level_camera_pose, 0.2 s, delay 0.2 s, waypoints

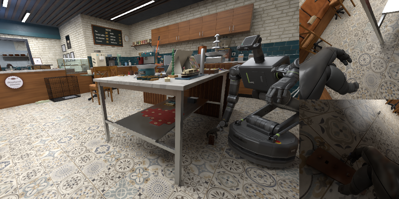R 720 898 1376, 0 100 1, -88 -1 48, 72, tips 15 3 124, 24 90 125, 6 90 126, -9 40 66, -22 39 60. L 700 236 698, -2 100 -1, 96 2 27, 56, tips 15 -11 124, 24 -82 125, 7 -82 125, -10 -40 66, -21 -39 59. Base. Camera 934, -1 27 96, 100 4 0
R680725594500600501412499548072t500500500i500500500m500500500r500500500l500500500 L675559425498600499596502527056t500500500i500500500m500500500r500500500l500500500 B500500500

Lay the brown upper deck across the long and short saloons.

R680727594500600500412500548072t500501500i499500500l500501499 Lt500501500i500501500l500500501 B500501500
